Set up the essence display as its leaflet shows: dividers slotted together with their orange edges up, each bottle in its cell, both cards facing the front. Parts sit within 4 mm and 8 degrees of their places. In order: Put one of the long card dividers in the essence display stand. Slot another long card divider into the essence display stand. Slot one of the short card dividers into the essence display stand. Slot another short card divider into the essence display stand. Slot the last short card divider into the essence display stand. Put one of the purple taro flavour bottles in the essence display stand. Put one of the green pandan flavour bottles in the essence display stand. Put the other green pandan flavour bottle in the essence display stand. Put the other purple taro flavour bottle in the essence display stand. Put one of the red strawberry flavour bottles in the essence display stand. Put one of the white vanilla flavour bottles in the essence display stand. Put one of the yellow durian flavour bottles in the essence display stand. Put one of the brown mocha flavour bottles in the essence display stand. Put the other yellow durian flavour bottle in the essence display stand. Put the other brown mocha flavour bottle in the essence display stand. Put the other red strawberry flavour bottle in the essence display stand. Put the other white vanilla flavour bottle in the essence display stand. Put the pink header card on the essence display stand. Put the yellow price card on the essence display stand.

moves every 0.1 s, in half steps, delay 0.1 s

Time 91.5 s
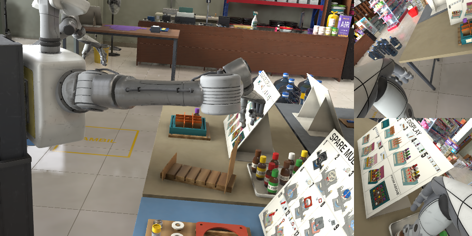C518 R577616596500600501576499565018t515527635i516575636m506547580r489543571e533562493 L403600734500600500422500438104t509510633i525388635m507387635r489387631e317605700

R544512391
R542514392498502499500
R542520392
R542526392500502500500
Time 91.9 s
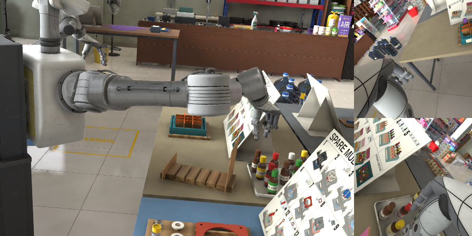C518 R586619574501600500577499564018t515527635i516575636m506547580r489543571e524559479 L403600734500600500422500438104t509510633i525388635m507387635r489387631e317605701

R541532399500502500500
R535540412
R526546430
R516546457
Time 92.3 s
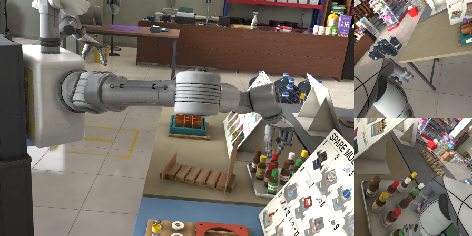C518 R593627556500600500577499564018t515527635i516575636m506547580r489543571e518557472 L403599734500600500422500438104t509510633i525388635m507387635r489387631e317605701

R507538480
R499520494
hold
hold
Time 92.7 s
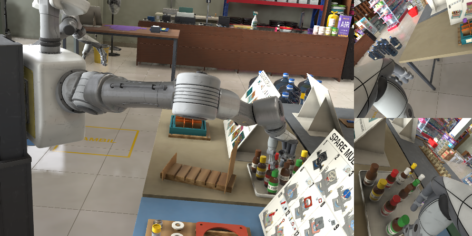C518 R594633553501600500577500564018t515527635i516575636m506547580r489543571e518559472 L403599734500600500422500438104t509510633i525388635m507387635r489387631e317605701

R498498499
hold
R499500502
hold
hold
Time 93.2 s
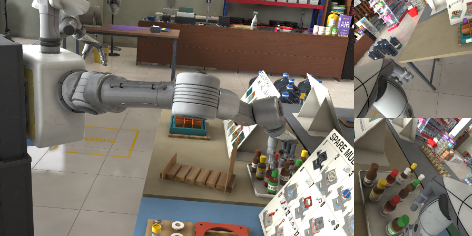C518 R594633553501600500577499564018t515527635i516575636m506547580r489543571e518559472 L403600734500600500422500438104t509510633i525388635m507387635r489387631e317605701

hold
R497516500500502500500
R496534499500502503500t500503500i500497500
R496542499t501506500i500494500e510510510
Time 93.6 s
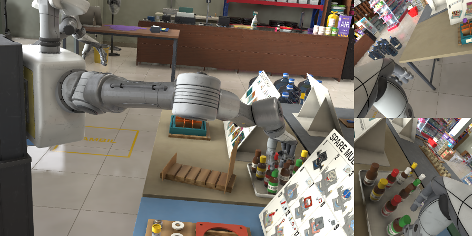C518 R594636554500600500578500563017t515528635i516575636m506547580r489543571e519560472 L403599734500600500422500438104t509510633i525388635m507387635r489387631e317605701

R500536497t501506500
R498520499t501505500i500494500
Rt501505500i501494500
Rt501505500i501494500
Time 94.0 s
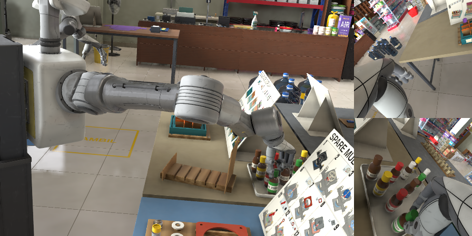C518 R593641553499600500578501563008t516533635i516568636m506547580r489543571e520561473 L403599734500600500422500438104t509510633i525388635m507387635r489387631e317605701

R498496499t500504499i500496499
R500480500t501509497i501491497m500500498r500500498
R500460500t501514495i502486495m500500496r500500497
R498434499t501515495i502485495r500500497
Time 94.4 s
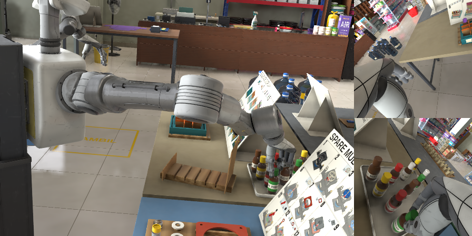C518 R594638554499600500578500563006t516534634i517567636m506548578r489543569e519560473 L403600734499600500422500438104t509510633i525388635m507387635r489387631e317605701

R496418499t501516495i502485495m500500497r500500497
R494414505t501516495m500500497r500500497
R491422516t501516495m500500497r500500497
R482432541t501515495m500500497r500500497
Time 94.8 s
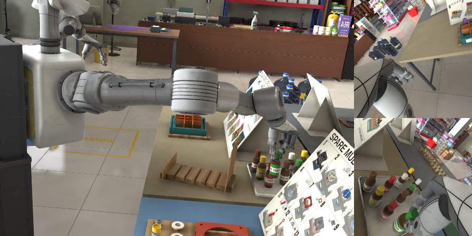C518 R593622555500600500578500563006t516535634i517566636m507548575r489543566e517555472 L403599734500600500422500438104t509510633i525388635m507387635r489387631e317605701

R471440568t501515495m500500497r500501497
R461452588500498500500t501515496m500500497r500501497
R457462597t501515496m500500497
R457470600500498500500t501515496m500500497r500501498e542508555
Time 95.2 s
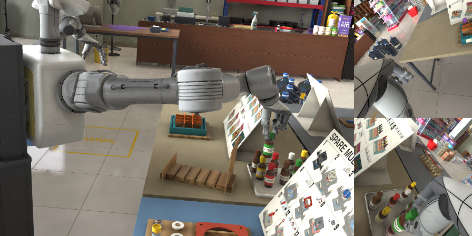C518 R586612571500600500577500563006t516535634i517566636m507548571r489544562e522556478 L403600734499600500422500438104t509510633i525388635m507387635r489387631e317605701

R456474601t501515495m500500497e542506561
R455480603500498500500t501515495r500501499
R453484602t501515495r500502499
R453486602500496500500t501515496
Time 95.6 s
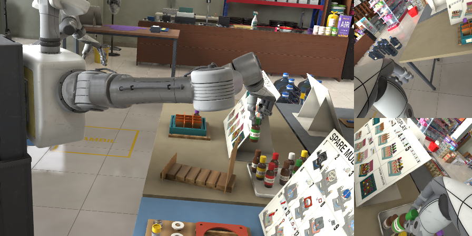C518 R577608593499600500577501564006t516535634i517567636m507548568r489546561e531558491 L403600734499600500422500438104t509510633i525388635m507387635r489387631e317605701

R453488602t501515496
R455490603t501515496
R456492601501498498500t501515495e532510592
R455492603t501515495e527506596
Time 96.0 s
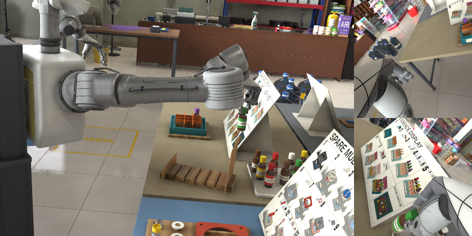C518 R569606614500600500576501565006t516535634i517567636m507548568r489547560e538560508 L403600734499600500422500438104t509510633i525388635m507387635r489387631e317605701

R453496602t501515495e521506600
R453498602502498501500t501515495e516508603
R454498600t501515496e511508604
R454500600501498498500t501515495e505508605
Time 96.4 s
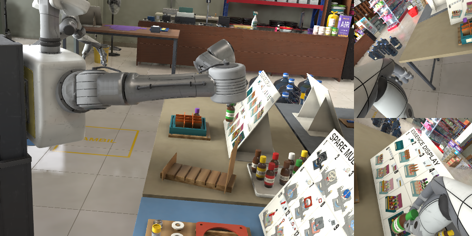C518 R560605636499600500575501566006t516535634i517567636m507548568r489547560e542561529 L403600734499600500422500438104t509510633i525388635m507387635r489387631e317605701

R454502600501496498500t501515496e499510606
R454506600t501515495e493508609
R456506601t501515495
R456510601501498498500t501515495
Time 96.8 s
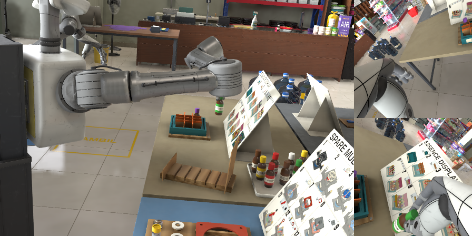C518 R551607657499600500574501568006t516535634i517567636m507548568r489547560e541563550 L403600734499600500422500438104t509510633i525388635m507387635r489387631e317605700

R454512600t501515496
R455514599503498500500t501515496
R457516597503498500500t501515496e463514602
R457524597t501515495e457516600
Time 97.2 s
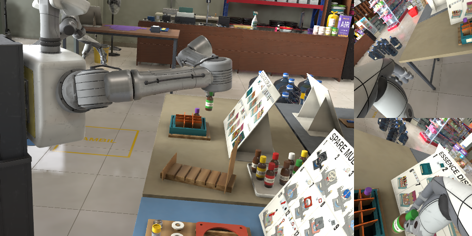C518 R542610679499600499573501569006t516535634i517566636m507548568r489547560e535565572 L403600734499600500422500438104t509510633i525388635m507387635r489387631e317605701

R459532594t501515495e452520596
R464538580t501515495
R471542563503498500500t501515496
R483544537t501515496
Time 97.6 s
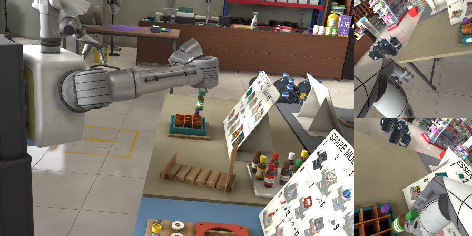C518 R534618696499600499572501569006t516535634i517567636m507548568r489547560e526570588 L403600734500600500422500438104t509510633i525388635m507387635r489387631e317605701

R493538517t501515496
R500522503t501515495
Rt501515495
R500500497501500498500t501515495
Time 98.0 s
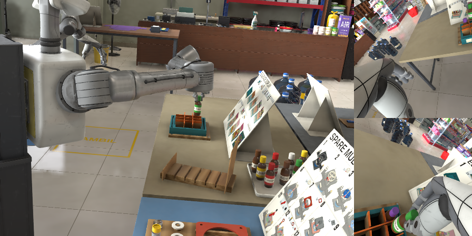C518 R534623699499600500572501569006t516535634i517567636m507548568r489547560e525573591 L403600734500600500422500438104t509510633i525388635m507387635r489387631e317605701

R500498497t501515495
Rt501515496
R499504494503500500500t501515496
R496512492504500498500t501515496
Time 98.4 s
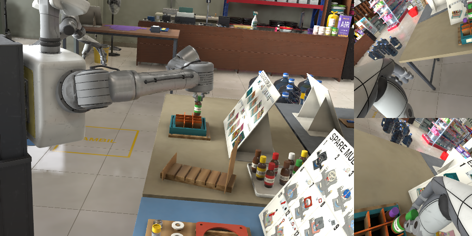C518 R533624699500600501572500569006t516535634i517566636m507548568r489547560e525574591 L403600734500600500422500438104t509510633i525388635m507387635r489387631e317605701

R496520492t501515495
R496524495501500498500t501515495
R498532496t501515495
R500538497t501515495e496520502
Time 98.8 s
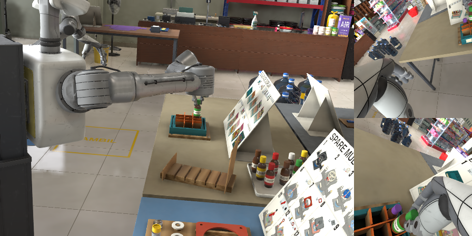C518 R533629698501600502572498569006t516535634i517567636m507548568r489547560e526577590 L403600734500600500422500438104t509510633i525388635m507387635r489387631e317605701

R500544497t501515496e495522506
R500544497t501515496
R500540497t501515496
R502528497t501512497i502488497
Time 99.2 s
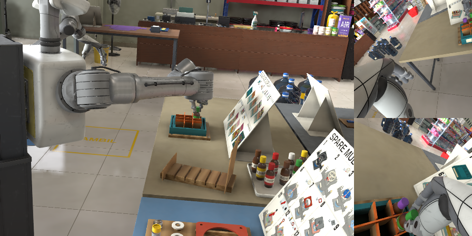C518 R533638698501600501572498569006t516535635i517566636m507548568r489547560e525582590 L403600734500600500422500438104t509510633i525388635m507387635r489387631e317605701

R501516498t500504499i500496499
R500506497t500499500i500501500
hold
R500500497t500499500i500501500
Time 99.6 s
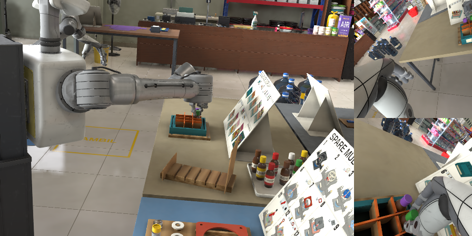C518 R533641699501600502572498569009t516533635i516568636m507548568r489547560e525584590 L403600734500600500422500438104t509510633i525388635m507387635r489387631e317605701

R500500497
Rt500497500i500503500
Rt499493499i500507499m500500502r500499503
Rt499494499i500505499m500500505r500497506
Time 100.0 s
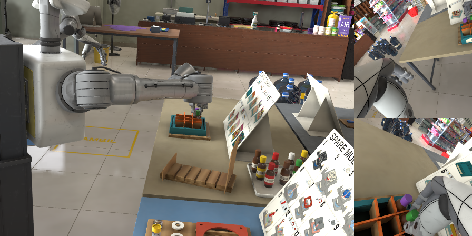C518 R533641699501600502572498569013t515530635i517571636m507548568r489547561e525584590 L403600734500600500422500438104t509510633i525388635m507387635r489387631e317605701

Rt500497500m500499505r500497507
R499496494m500499508r500498507
Rm500498505r500499505
Rm500499504
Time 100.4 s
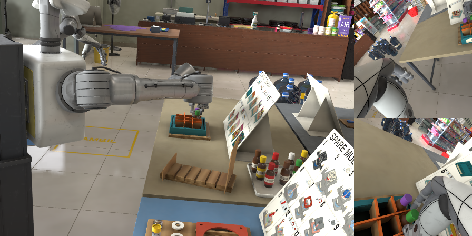C518 R533641698501600502572498569017t515527634i517575635m507546577r489543569e525584590 L403600734500600500422500438104t509510633i525388635m507387635r489387631e317605701

Rm500500502r500500502
Rm500500502
R500488497m500501502
R500472497m500501502
R500456490
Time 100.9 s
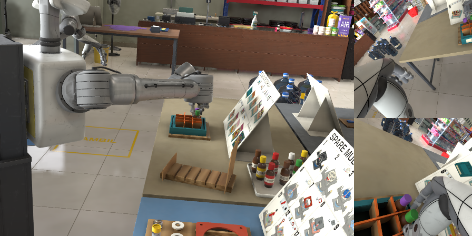C518 R533638698501600502572498569017t515527635i517575635m507546579r489543571e526583590 L403600734500600500422500438104t509510633i525388635m507387635r489387631e317605701

R499446477
R500442453500498500500e526464464
R503444425e538462438
R506452403499498502500e547468418
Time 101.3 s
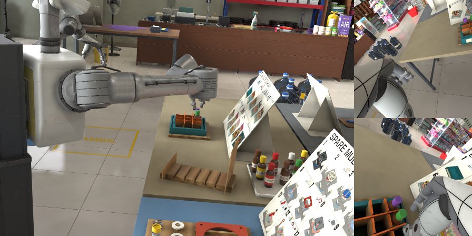C518 R533628690502600502571497570017t515528635i517575635m507547580r489543571e531576581 L403600734500600500422500438104t509510633i525388635m507387635r489387631e317605700

R512462392499498502500e544478409
R518468390499496502500e539480405
R522478388e535482397
R527476391497496500500
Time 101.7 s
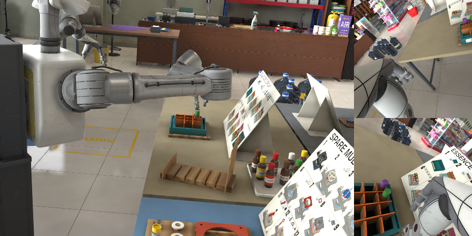C518 R536621668502600503570497571017t515528635i517574635m507547580r489543571e540571561 L403600734500600500422500438104t509510633i525388635m507387635r489387631e317605700

R531482389496496502500
R537482391496496502500
R544486391
R549490395499496502500e503482391
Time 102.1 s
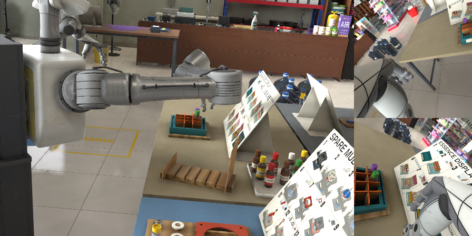C518 R543618647502600502568498573017t515528635i517574635m507547580r489543571e543568538 L403600734500600500422500438104t509510633i525388635m507387635r489387631e317605700

R553492397499496502500
R557492398499496502500
R562494402499496502500
R567494405499496502500
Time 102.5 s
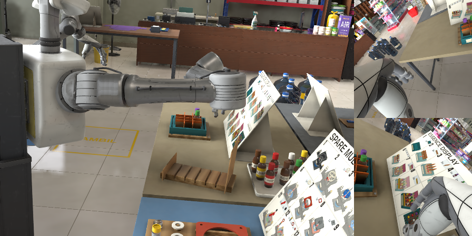C518 R554616626501600501566498575017t515528635i517574635m507547580r489543571e541565516 L403600734500600500422500438104t509510633i525388635m507387635r489387631e317605700

R569498409499496502500
R574500413500496500500e476480428
R577502415500496500500e476482438
R580502420498496499500
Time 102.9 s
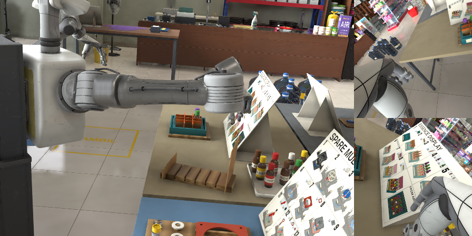C518 R569616608500600501563499577017t515528635i517574635m507547580r489543571e536562500 L403600734500600500422500438104t509510633i525388635m507387635r489387631e317605701

R583504424
R586508429500498500500
R591510433500496500500
R593512437
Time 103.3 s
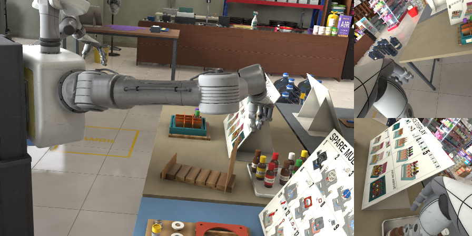C518 R587618594500600501561499579017t515528635i517574635m507547580r489543571e533562493 L403600734500600500422500438104t509510633i525388635m507387635r489387631e317605701

R595514441498498499500
R596520446498498499500
R597524452500498500500e514516528
R590532462500498500500e519520539
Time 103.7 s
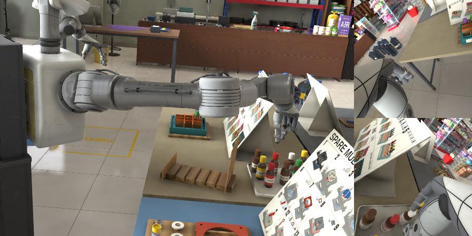C518 R607623582499600500560500580017t515528635i517574635m507547580r489543571e534564496 L403599734500600500422500438104t509510633i525388635m507387635r489387631e317605701

R578536471500498497500
R557540480
R534536488
R514528495
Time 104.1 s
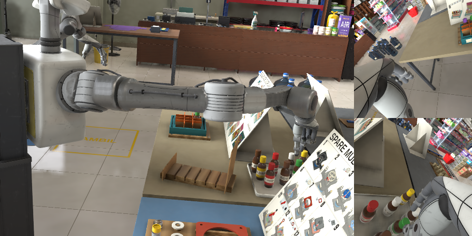C518 R620630578500600500559500581017t515528635i517574635m507547580r489543571e538569502 L403600734500600500422500438104t509510633i525388635m507387635r489387631e317605700

hold
hold
hold
R498498499
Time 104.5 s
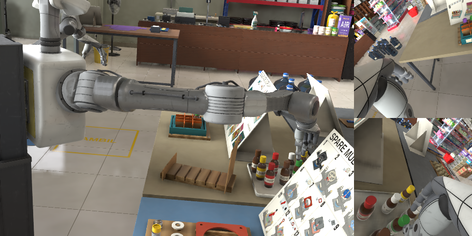C518 R620632578500600500559500581017t515528635i517574635m507547580r489543571e538570502 L403600734500600500422500438104t509510633i525388635m507387635r489387631e317605700

R498508499500498500500
R499526502
R499540502t501505500i500498501
R498542499t501506500i500497501
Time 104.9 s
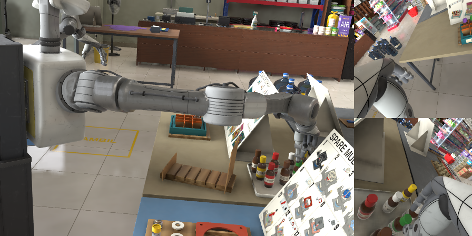C518 R620637578500600500558500581016t515528635i517574635m507547580r489543571e538573503 L403600734500600500422500438104t509510633i525388635m507387635r489387631e317605700

R500530497i500496500
Rt501505500i500493500
Rt501505500i500493500
R497498500t501505500i500494500
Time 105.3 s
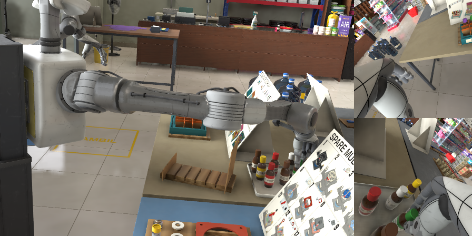C518 R620641578500600500558500581007t516534635i517569636m507547580r489543571e538575503 L403599734500600500422500438104t509510633i525388635m507387635r489387631e317605700

R497488500t500503499i500496499
R498468499t501509497i502491497m500500498r500500498
R498442499t501514495i502486495m500500496r500500497
R497422498t501515495i502486495r500500497e499466502
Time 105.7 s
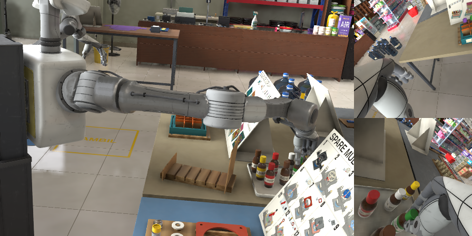C518 R620636578500600500558500581006t516535634i517567636m507547578r489543570e538572503 L403600734499600500422500438104t509510633i525388635m507387635r489387631e317605700

R493416500t501516495i502485495m500500497r500500497e499464502
R486422502t501516495m500500497r500500497e497468498
R465434507t501515495m500500497r500500497e492466487
R438442514499502502500t501511497i502489497m500500497r500500497e482466470
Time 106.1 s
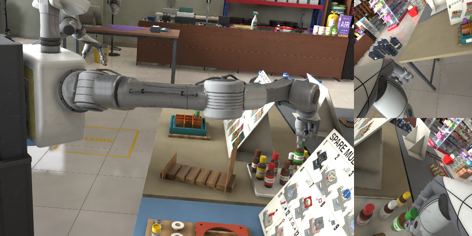C518 R617620579500600500559500581005t516535634i517567636m507547574r489543566e536565500 L403600734499600500422500438104t509510633i525388635m507387635r489387631e317605700

R412452522t501512497i502488497m500500497r500501497
R399460533500502500500t501514496i502486496m500500497r500501497
R393468541500502500500t501516495i502485495m500500497
R393474548502504501500t501516495m500500497r500501498
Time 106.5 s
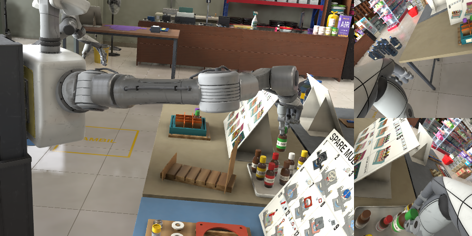C518 R598612585501600500560500580006t516535634i517567636m507547571r489544562e532559492 L403599734500600500422500438104t509510633i525388635m507387635r489387631e317605700

R396480555500504503500t501516495m500501497
R398484559t501515495r500501499
R401486564499502502500t501515495r499502499e510492524
R406488568500504500500t501515495e514492535
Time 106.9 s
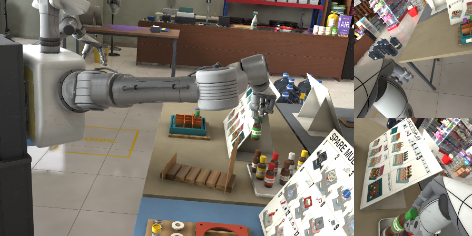C518 R578609597501600499562500578006t516535634i517567636m507548568r489546561e532557493 L403600734499600500422500438104t509510633i525388635m507387635r489387631e317605701

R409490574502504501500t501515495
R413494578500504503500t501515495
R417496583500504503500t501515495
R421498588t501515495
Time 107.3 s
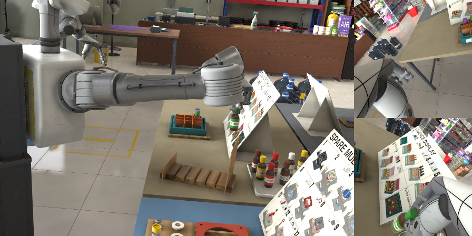C518 R560607614500600500565500576006t516535634i517567636m507548568r488547560e537558505 L403600734499600500422500438104t509510633i525388635m507387635r489387631e317605701

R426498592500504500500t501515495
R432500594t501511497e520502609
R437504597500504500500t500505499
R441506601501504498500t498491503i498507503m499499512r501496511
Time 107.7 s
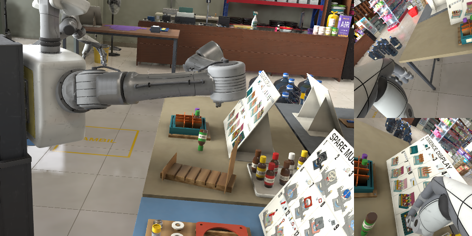C518 R546608634500600499567501574000t518545632i518557633m507548568r488547560e541559526 L403600734499600500422500438104t509510633i525388635m507387635r489387631e317605701

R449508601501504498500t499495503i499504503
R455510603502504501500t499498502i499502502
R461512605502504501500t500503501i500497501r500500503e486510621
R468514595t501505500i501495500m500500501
